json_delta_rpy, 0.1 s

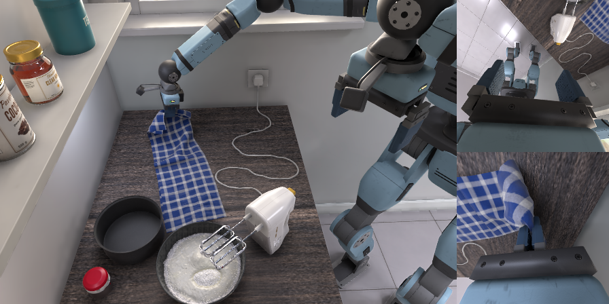R 601 -770 118, 12 -9 -99, -32 -95 5, 3. L 588 -43 530, 0 0 -100, 0 -100 0, 94. Camera 982 139 842, -41 -58 -70, -81 59 -2

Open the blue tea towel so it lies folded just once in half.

{"right": {"position": {"x": -5.6, "y": -15.3, "z": -16.3}, "grip": 0.05}}
